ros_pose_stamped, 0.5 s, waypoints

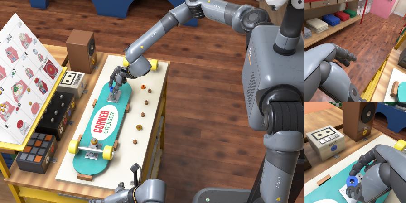R 648 -289 115, 43 27 -86, 36 -93 -11, 9, tips 16 29 123, 25 64 125, 6 45 64, -14 43 57. L 589 289 166, 38 -61 -69, -76 -63 14, 96, tips 17 13 122, 29 -106 123, 6 -107 125, -18 -107 121. Camera 410 936 1313, 3 -69 -72, -100 -6 1
right_pose: {position: {x: 0.6475, y: -0.2894, z: 0.1153}, orientation: {x: -0.951, y: -0.164, z: -0.241, w: 0.101}}
right_gripper: {position: 0.0089}
right_thumb: {thumb_x: 0.0163, thumb_y: 0.0294, thumb_z: 0.1233}
right_index: {index_x: 0.0251, index_y: 0.0644, index_z: 0.1249}
right_middle: {middle_x: 0.0056, middle_y: 0.0451, middle_z: 0.0637}
right_ring: {ring_x: -0.0135, ring_y: 0.0427, ring_z: 0.0565}
left_pose: {position: {x: 0.5893, y: 0.2890, z: 0.1656}, orientation: {x: 0.844, y: -0.366, z: 0.324, w: 0.221}}
left_gripper: {position: 0.0960}
left_thumb: {thumb_x: 0.0169, thumb_y: 0.0126, thumb_z: 0.1220}
left_index: {index_x: 0.0291, index_y: -0.1060, index_z: 0.1235}
left_middle: {middle_x: 0.0056, middle_y: -0.1069, middle_z: 0.1246}
left_ring: {ring_x: -0.0180, ring_y: -0.1070, ring_z: 0.1210}

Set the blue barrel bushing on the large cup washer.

right_pose: {position: {x: 0.6468, y: -0.2892, z: 0.1128}, orientation: {x: -0.951, y: -0.165, z: -0.241, w: 0.101}}
right_gripper: {position: 0.0000}
right_thumb: {thumb_x: 0.0175, thumb_y: 0.0361, thumb_z: 0.1219}
right_index: {index_x: 0.0241, index_y: 0.0579, index_z: 0.1232}
right_middle: {middle_x: 0.0056, middle_y: 0.0451, middle_z: 0.0636}
right_ring: {ring_x: -0.0134, ring_y: 0.0427, ring_z: 0.0564}
left_pose: {position: {x: 0.5896, y: 0.2891, z: 0.1653}, orientation: {x: 0.844, y: -0.366, z: 0.324, w: 0.221}}
